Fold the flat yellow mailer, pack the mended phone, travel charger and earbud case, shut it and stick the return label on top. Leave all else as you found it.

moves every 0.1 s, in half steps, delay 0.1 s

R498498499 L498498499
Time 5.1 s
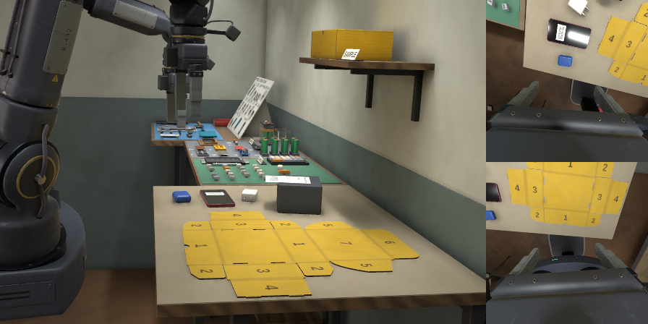C512 R475536533500600500533500406110e439469464 L458554623500600500533500406110e388472595

R498504499 L498502499
R499516497e500516500 L498514499e500516500
R499532497e500534500 L498532496e500534500
R498544496e500546500 L499546497e500546500
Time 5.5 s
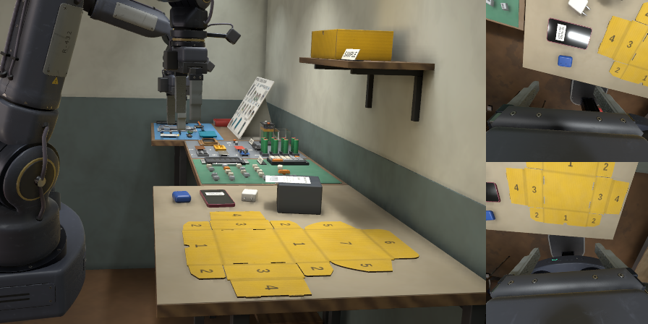C512 R475539533500600500533500406110e439470464 L458556623500600500533500406110e389473596

R497554498e502546501 L499554497e503546502
R498550499e502544501 L498548499e502544501
R498546499e502544501 L498544499e502544501
R498542499e500544500 L498540499e500544500
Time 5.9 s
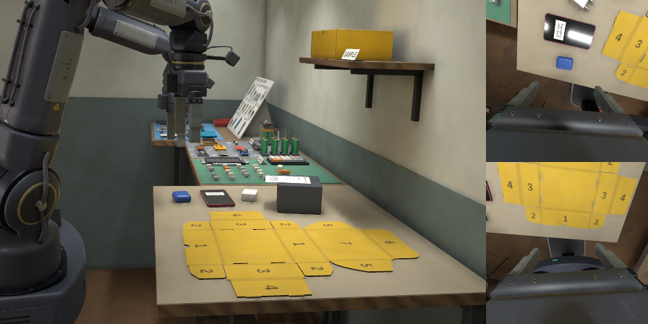C512 R475549533500600500533500406110e439479464 L458567623500600500533500406110e389483596

R499542497e500544500 L498542499e500544500
R499540497e500544500 L498542499e500544500
R498540499e500544500 L498540499e500544500
R498534499e500544500 L499532497e498542499
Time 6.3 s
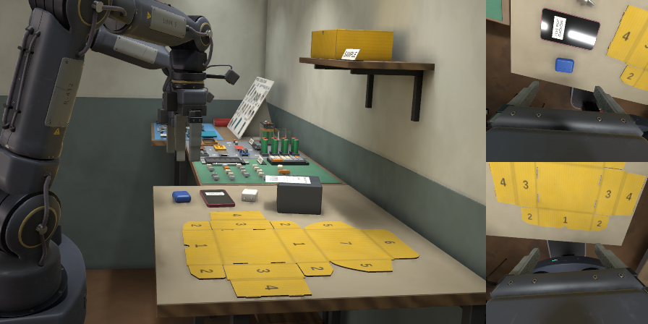C512 R475558533500600500533500406110e439488464 L458576623500600500533500406110e389492596

R498520499e498534499 L499520497e497534498
hold
hold
hold
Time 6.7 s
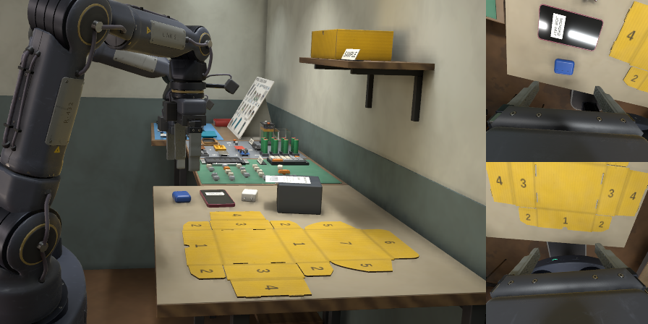C512 R475562533500600500533500406110e439495464 L459579623500600500533500406110e388498595

hold
hold
B501502495
B506507481
R498500499 B512513462
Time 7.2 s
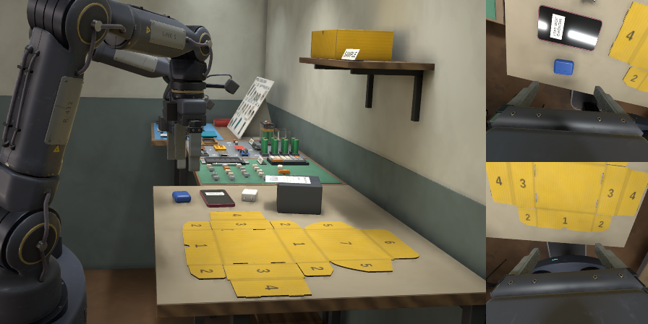C512 R475562532500600500532500405110e439494464 L460579623500600500532500405110e389498596

B516518449
B517519445
B515517453
B510511468
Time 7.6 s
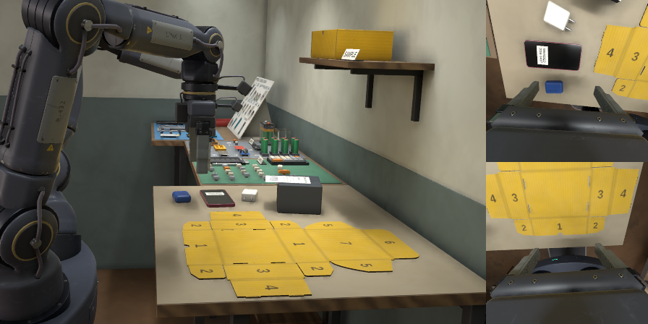C512 R481562528500600500519500402110e436494465 L479580620500600500519500402110e403498602

hold
hold
hold
hold
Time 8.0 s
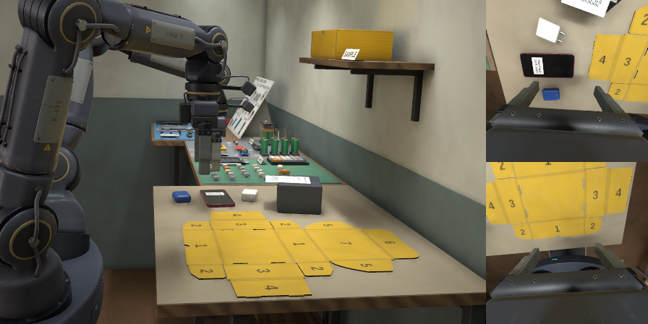C512 R482562527500600500515500401110e435494465 L483579618500600500515500401110e410498604

hold
hold
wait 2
E487499
E466497
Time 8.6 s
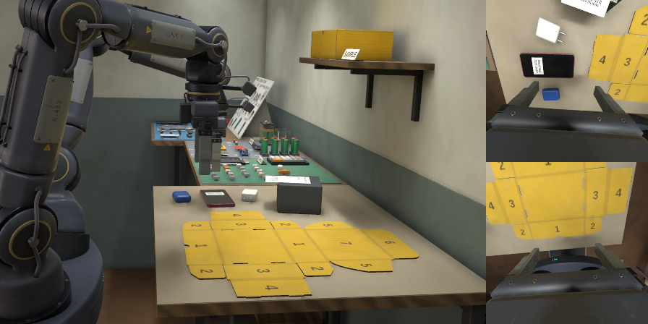C512 R483562527500600500515500401110e435494465 L484580618500600500515500401110e410498604

E445495
E442494
E458496
hold
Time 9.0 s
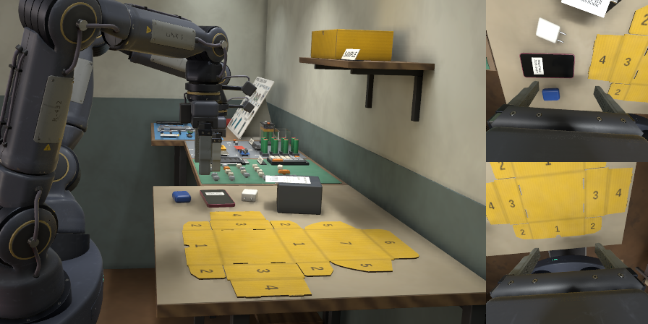C512 R483562527500600500515500401110e435494465 L484580618500600500515500401110e410498604

hold
hold
hold
hold
hold
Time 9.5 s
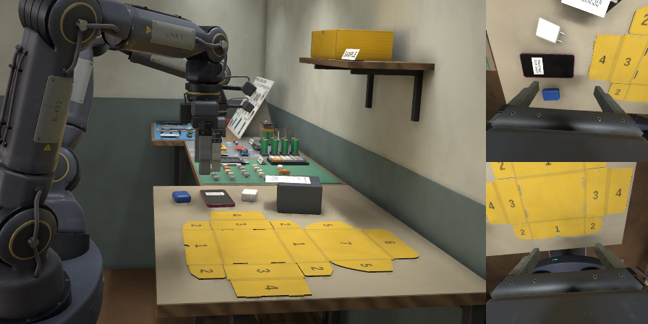C512 R483562527500600500515500401110e435494465 L484580618500600500515500401110e410498604

hold
R498500498
R501504494
R504512488500500502500
R506518485e516506490
R509522481500500502500e520508485
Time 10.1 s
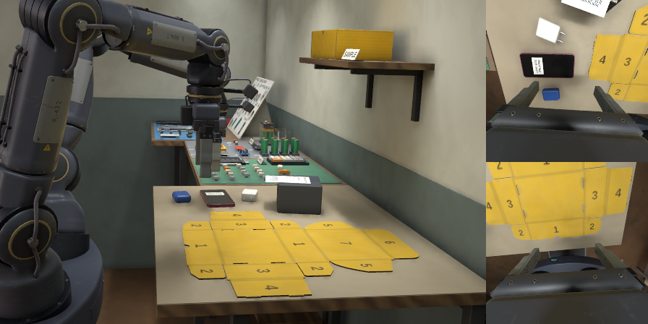C512 R483564525499600500515500401110e435494465 L484580618500600500515500401110e410498604

R509524477500500502500e521508481
R510530473501500504500e521510479
R511534469e522512475
R511536467501500504500e522514471
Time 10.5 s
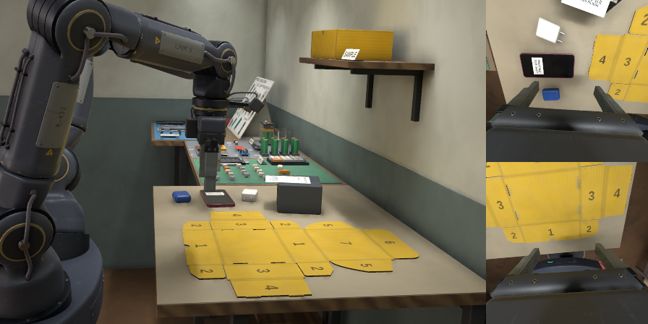C512 R486569521497600500515501401110e439496461 L484580618500600500515500401110e410498604

R509534465502500502500e521514469
R509536463504500503500e519516464
R507534463e516516460
R505532462504500501500e514518460
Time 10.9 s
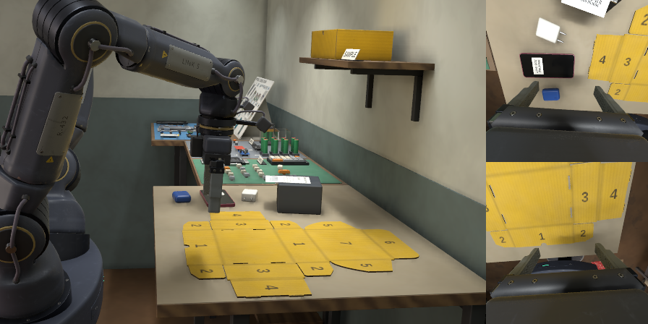C512 R488577514495600502515502401110e443499455 L484580618500600500515500401110e410498604

R505530462504500501500e510518457
R503528462506500499500e506518456
R503524466506500499500e502516458
R501520468507502497500e498516461
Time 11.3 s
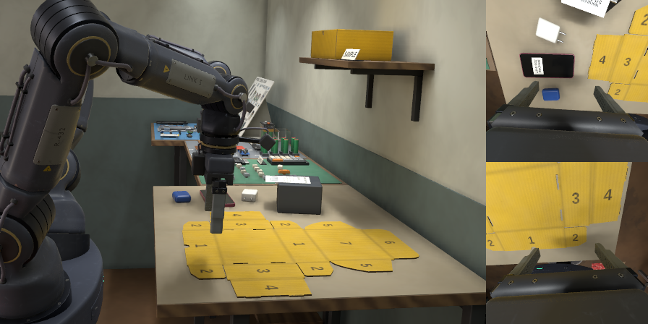C512 R490583506495600505515506401110e445503446 L484580618500600500515500401110e410498604

R500516470e497514465
R500514472505500497500e496512469
R499512476505500497500e496512471
R499508482e495510477
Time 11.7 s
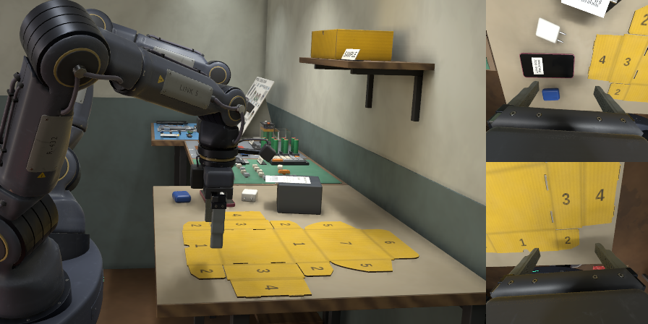C512 R490587500497600509515509402110e444505438 L484579618500600500515500401110e410498604

R498506486502500498500e496508483
R497504490502500498500e496506487
R499502492e497504492
Re501502496
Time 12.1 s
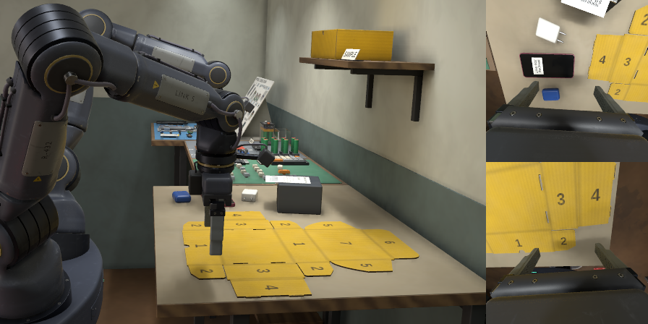C512 R490588498498599511514511402110e443507434 L484580618500600500515500401110e410498604

hold
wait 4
R496498499
hold
hold
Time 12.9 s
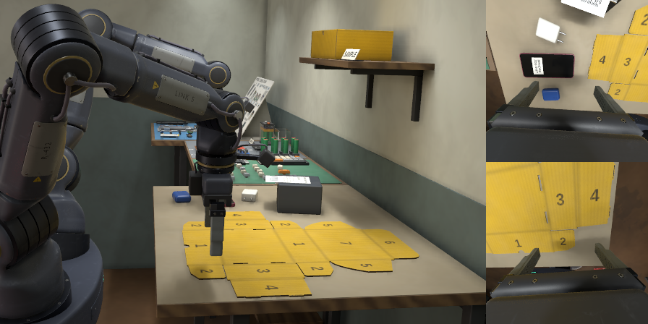C512 R490588497498599510514511402110e443507434 L484580618500600500515500401110e410498604

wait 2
L499500496
L500504486
L502510474500500502500e507504507
L501516464497500504500e508508511
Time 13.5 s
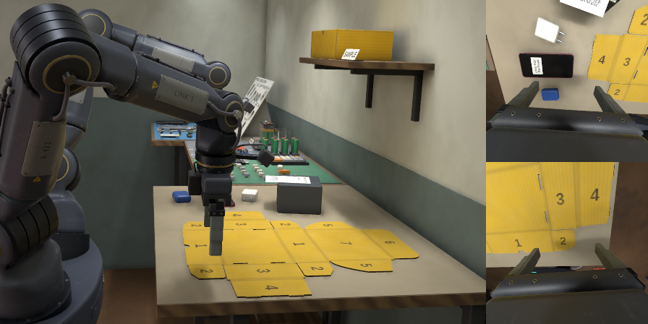C512 R490588497498599510514511402110e443507434 L484580617500600500515500401110e410498604

L500518456497500504500e510508514
L500520445497500504500e510508514
L499520437496502501500e512510518
L496522433496502501500e511512520
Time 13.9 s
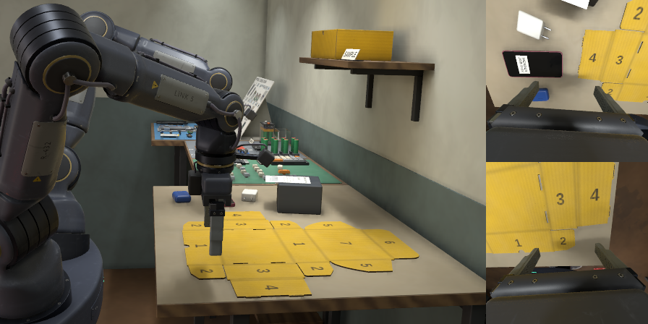C512 R490588497498599510514511402110e443507434 L484584608497600499515499401110e412500607

L494518430496500501500e511512522
L490516430496500501500e511514522
L488512432494500499500e507514523
L487508435494500497500e505516523
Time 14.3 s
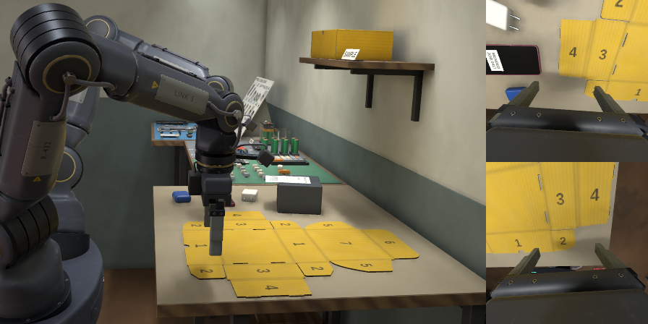C512 R490588497498599510514511402110e443507434 L484588594496600496514496401110e414502611

L487502439495500495500e504516525
L486498445e503514523
L487496452495500495500e503512521
L488496460e501512518
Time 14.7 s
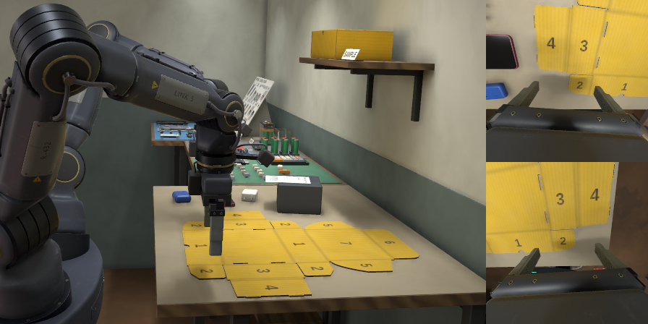C512 R490588497498599510514511402110e443507434 L481589581498600493514493401110e414505616

L488496470497500495500e500510514
L491496478e501508510
L494496487498500498500e501504506
hold
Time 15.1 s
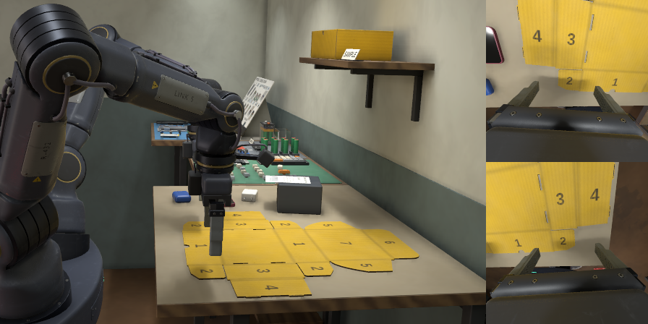C512 R490588497498599510514511402110e443507434 L479588574501600490514490401110e414507618

hold
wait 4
L496498499
hold
L498498500
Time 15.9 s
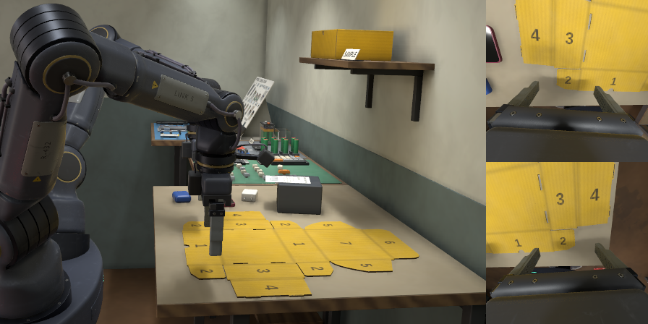C512 R490588497498599510514511402110e443507434 L479588574501599490514490402110e414507619

hold
R498500500500500498460 L498500500500500500460
R498514498498500498460 L498514500500500500460
R498530498498500500460 L498532500502500500460
R498550498496500499460 L500550500
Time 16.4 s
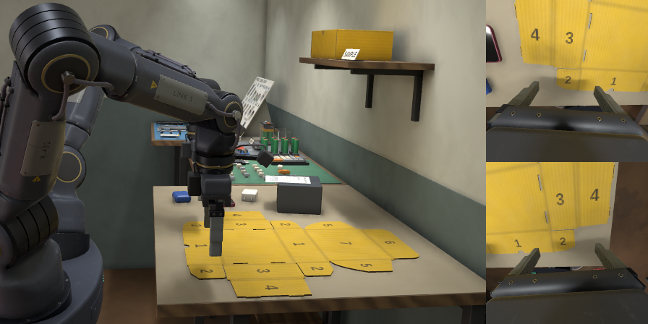C512 R490589497499599510515510402104e443507434 L479589574502599490514490402110e414507619

R498560498496500499460 L498560500504500501460
R498554500496500499500 L498552502504500501463
R498542500 L498542500
R498532500 L498532500
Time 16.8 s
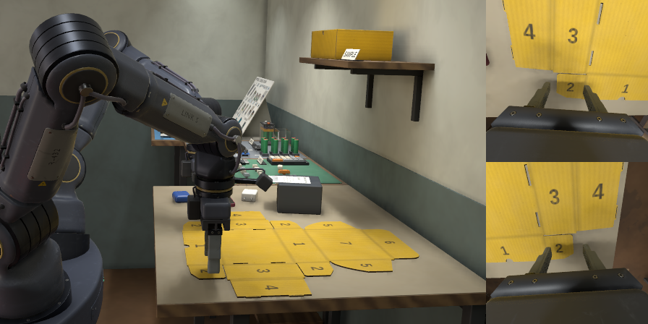C512 R490600497499600507514507401054e449510434 L479600574501600492514492401059e420510621

R498526500e519514497 L496528499
R498518500e515512496 L498516500
Re508508497
R498510500
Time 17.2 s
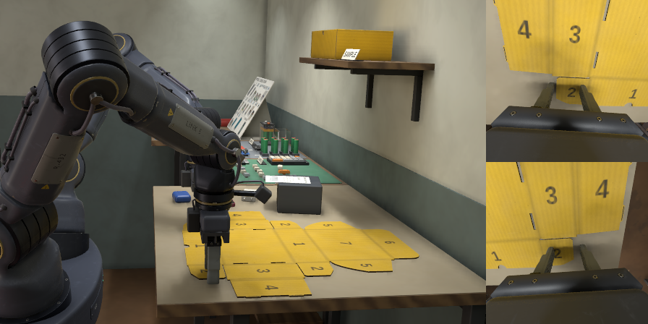C512 R490605497500600507514507401050e452512434 L479605574501600493514493401050e423512621

R498510500502500500500 L498510500
hold
R497506510 L499508496
R495504520 L497504490
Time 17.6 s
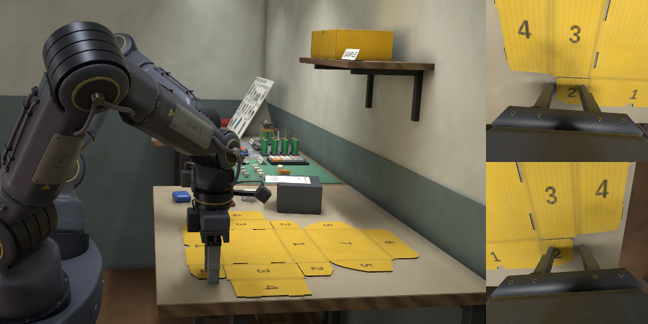C512 R490605497500600506514506401050e453512434 L479605574501600494514494401050e423512621

R493504523 L498504486
R495502521 L498502484
R496496514 L498496486
R497488508 L497490490e495502505
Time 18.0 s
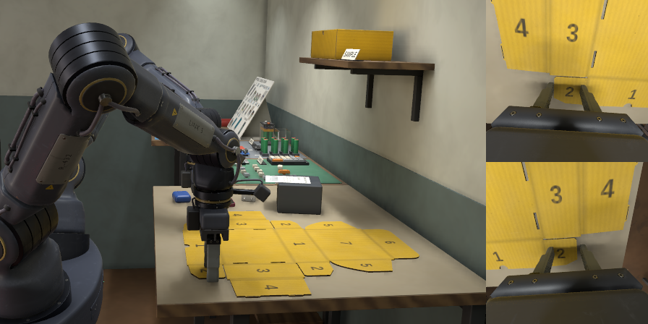C512 R490605499500600505515505401051e454512436 L479605573501600495514495401052e424512620

R497480506506500501500 L497480492492500499500e487500508
R497474508510500499500 L499474492488500498500
R497470510516500500500 L499470490484500498500
R496464514520500503500 L500464486480500497500
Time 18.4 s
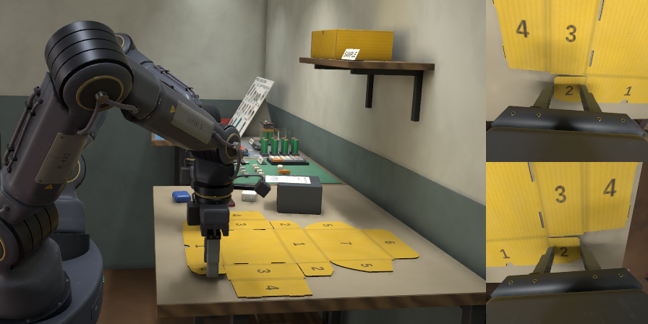C512 R490602500499600508514508401051e452511435 L479602572501600491515491401052e422511621

R495458520524500503500 L501458478479500495500
R494456527526500504500 L504456472475500494500
R493456535530500502500e483504479 L505456464470500496500
R494462544532500505500 L504462458468500495500
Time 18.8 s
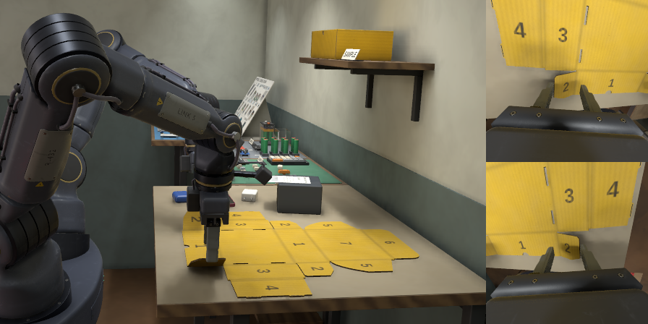C512 R489594503497598521514522403051e446510432 L479594569504598478514478404052e415510622

R493470549534500505500 L505470450466500495500
R492478553536498505500 L506478446464500495500
R492490553536500503500 L506488446464500495500e507534533
R493500551534500505496 L505500448466500495496e515538537
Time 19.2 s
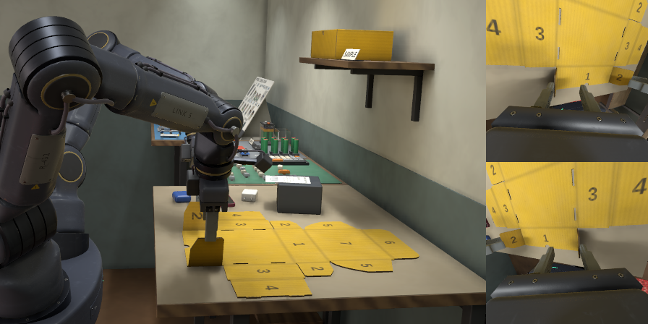C512 R488587511494591541513542410050e445512428 L480587561507591458514458410050e413511625

R494514544526500504500 L505514454474500496500
R495526538518500503490 L504526460482500497490
R494530527510500499500 L500530472
R493538521504500499495 L499538480496500499486
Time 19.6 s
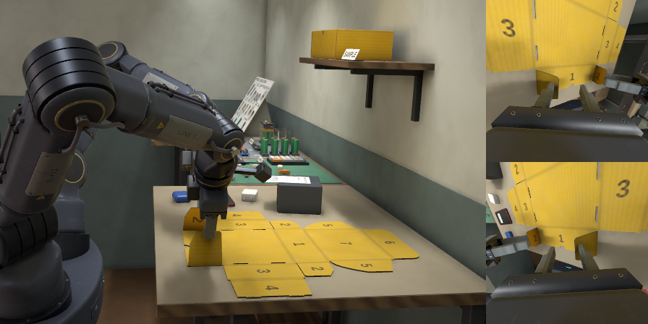C512 R487589520491582557512557419040e450517425 L482589552509582443512442419050e417517630

R496540514498500498500 L500538486502500500500
R497538510492500499500 L499538490506500501500
R497530506490500499500 L499532492510500501500
R497524506490500499500 L499524494510500501500
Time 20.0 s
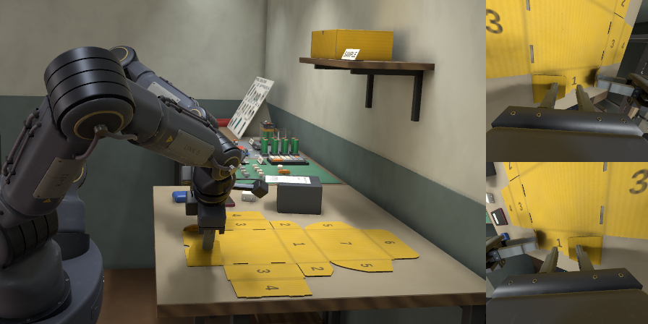C512 R486597524492582556512557419035e456519427 L482597548509582443512443419036e423519630

L501512496
R498504502
hold
hold
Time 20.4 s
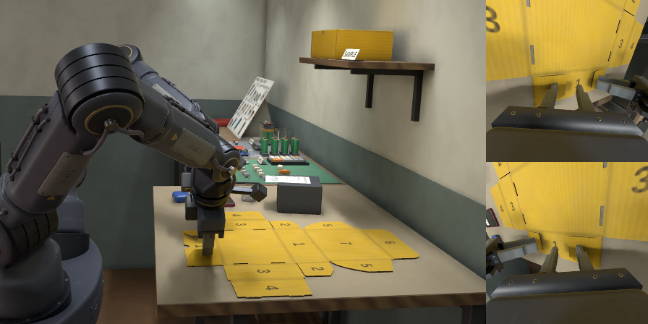C512 R486600525493585552513553416035e457518430 L482600548508585447513447416036e426518628

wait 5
R500478488496500499515 L496478512504500501514
R502452472492500499500e462478495 L496450528510500501500
R505422450486500498500e439464491 L491424549514500500500
R511416437484500498500e436462497 L495416564516500500500
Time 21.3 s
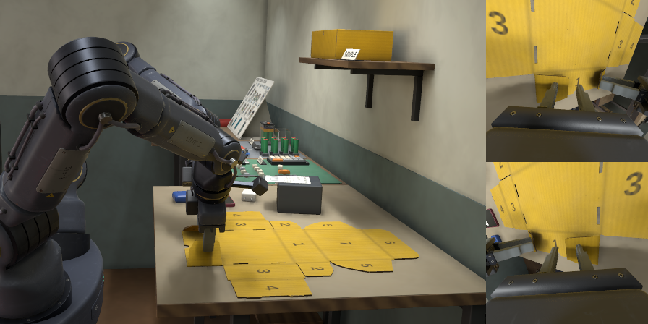C512 R486595522493587549513550414039e453516430 L482595550507586450513450415043e422516626

R539424437482500497500e465476503 L520426574518500503500
R573442442480500497500e509500509 L554444576520500503500
R601468458480500497500e554522516 L585470567520502505500
R613484472480500497500e579534526 L603484557520500503500
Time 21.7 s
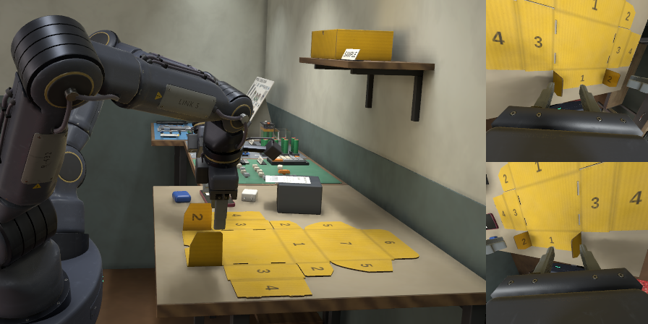C512 R494581510495592539514539409050e446511430 L486581564506592461514461409050e415511623

R616498480480500497500e590540535 L608498550520500503500
R615508484480500497500e588544545 L607510546520500503500
R607530489480500497500e584546551 L599532539520500503500
R602556495480500497500e581552554 L594558532520500501500
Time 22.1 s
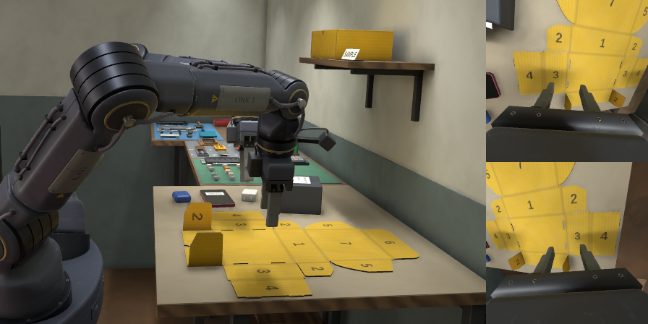C512 R518579505496597526514526404050e463519437 L508579576503596474514474405050e434519622

R583578500480500495500e569554550 L579580524520500501500
R566590502480500495500 L564590515520500501500
R538582501484500496500 L537582507516500500500
R516568502488500496500 L514568502512500500500
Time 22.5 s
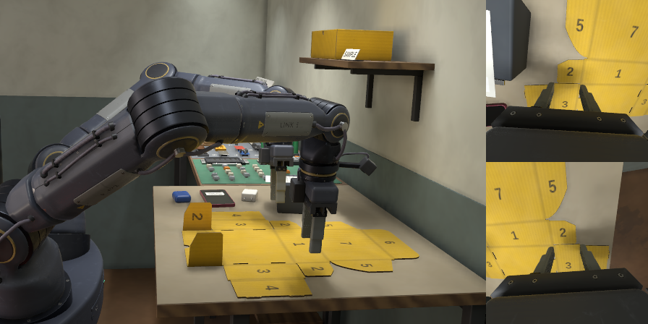C512 R536594504498599512515512402050e477529447 L525594582501599487515487402050e451529617

R500546500 L500548500
R498530502 L498532500
R498516498 L498516500
hold
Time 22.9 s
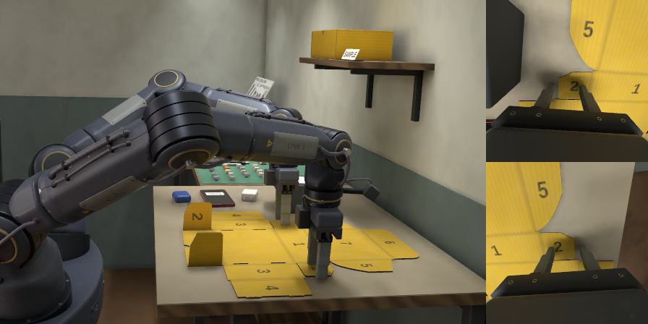C512 R538605505499600507515507401050e480533450 L527605582501600493515493401050e455533616

hold
R497504508 L499506490
R498502514 L501504480e510510497
R497502518 L501504478
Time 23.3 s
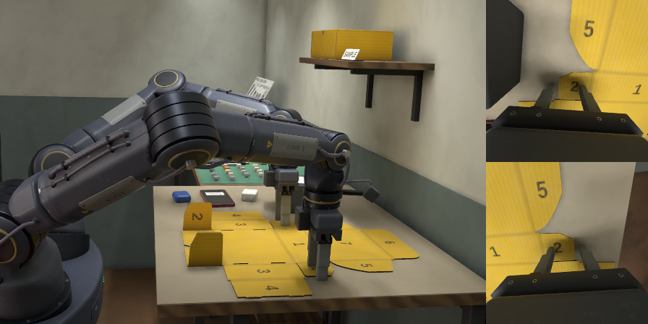C512 R538605505500600506515506401051e481533450 L527605582501600494515494401051e455533615

R498500514 L501502482
R496494512 L500496488
R497486508 L499488490
R495478505506500501500 L497480492492500499500
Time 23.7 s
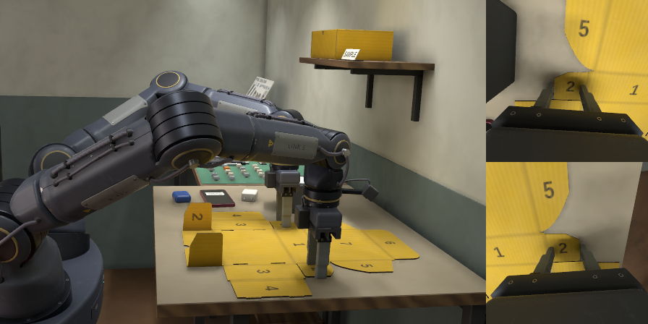C512 R538605507499600506515506401051e481533452 L527605579501600494515494401051e456533614

R495474507510498501500 L497474492488500498500
R494468511516498502500e496506483 L497468490484500498500
R496464514520500503500 L500464484480500497500
R495458520524500503500 L501458478476500497500
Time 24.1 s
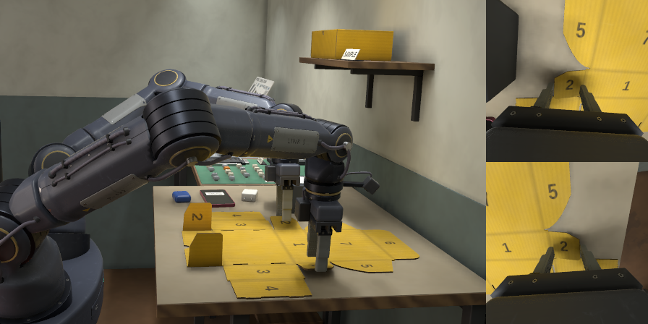C512 R538600507498599511515511402051e480532450 L527600579502599488515488402051e454532616

R494456527526500502500 L502456472474500496500
R493456537530500502500 L503456462473502494500
R492462543532500505500 L504462456471502494500
R491470549534498505500 L505468450466500495500
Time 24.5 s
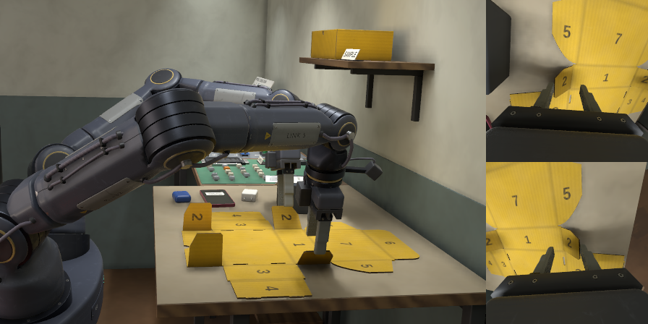C512 R537592511497596527514527405051e479532446 L528592575504596473515473405051e452532618

R491478551536498505500 L506478446462500497500
R490490553536500505500 L506488444464500495500
R491500551531500507496 L505502448468500495496e507536521
R492516543524500503500 L504516456476500497500
